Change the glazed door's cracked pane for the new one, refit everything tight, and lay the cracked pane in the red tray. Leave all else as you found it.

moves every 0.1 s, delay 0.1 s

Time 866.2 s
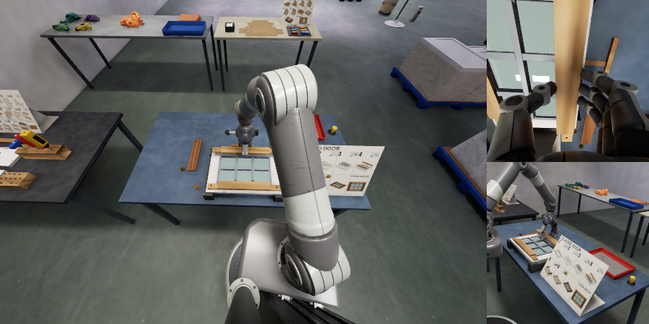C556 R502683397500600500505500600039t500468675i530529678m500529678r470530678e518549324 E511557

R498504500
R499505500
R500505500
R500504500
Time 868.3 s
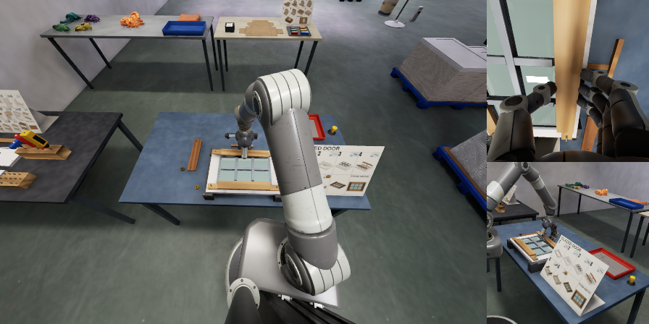C556 R501691397500600500505500600039t500467675i530529678m500529678r470529678e517553328 E511557

R499499501
R501499498
R504499495
R504499495
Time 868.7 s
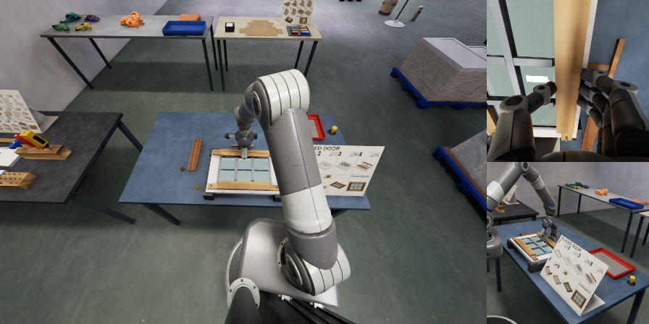C556 R502690396500600500505500600039t500468675i530529678m500529678r470529678e517552327 E511557

hold
R500499499
R499499500
hold
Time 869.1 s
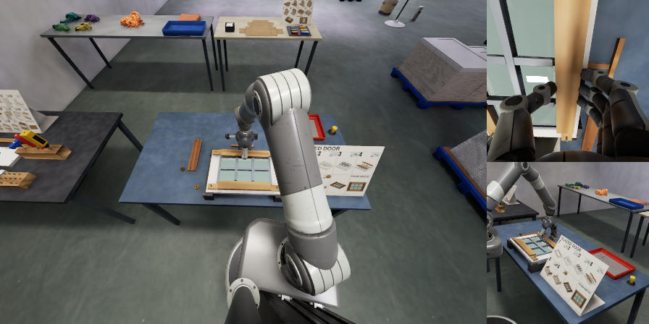C556 R501690397500600500505500600039t500468675i530529678m500529678r470529678e517552327 E511557

R500500500
hold
R500499500
R500499500
R500501500
R500503500
